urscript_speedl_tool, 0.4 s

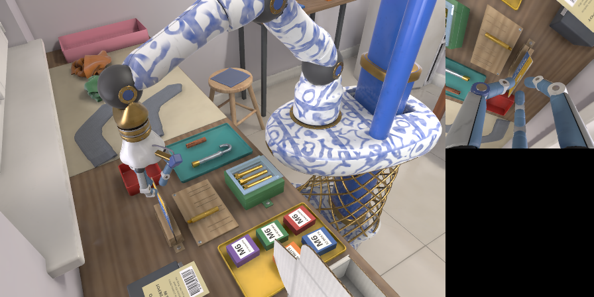R -197 506 461, 0 100 0, -88 0 -47, 20, tips 0 -18 146, 16 9 147, -15 9 147. Base. Camera 675, -6 66 75, 100 8 0

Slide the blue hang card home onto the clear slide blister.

speedl(in_tool([0.001, 0.001, 0.031, -0.02, 0.00, 0.02]), a=5)
rq_move(219)
set_thumb([0.000, 0.000, 0.000])
set_index([0.000, 0.000, 0.000])
set_middle([0.000, 0.000, 0.000])
set_base([0.000, 0.000, 0.000])
